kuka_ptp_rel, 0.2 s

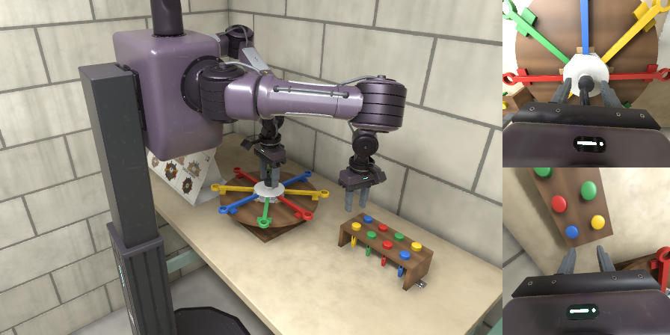R joints 92 53 -115 97 -67 -2 -125, 471 -281 121, 0 0 -100, -98 19 0, 40. L joints 94 0 -109 107 -71 -2 13, 315 -60 155, 0 0 -100, 5 100 0, 56. Torso joints 840. Base. Camera -287 -877 743, 48 74 -47, 83 -55 -1

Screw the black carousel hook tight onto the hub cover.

R: PTP_REL {A1 -0.75, A2 -0.35, A3 -0.26, A4 -0.58, A5 0.81, A6 -0.32, A7 -0.21}
L: PTP_REL {A1 -1.48, A2 0.17, A3 0.03, A4 -0.64, A5 -0.33, A6 -1.22, A7 23.93}
SET_torso({t1 6.5})
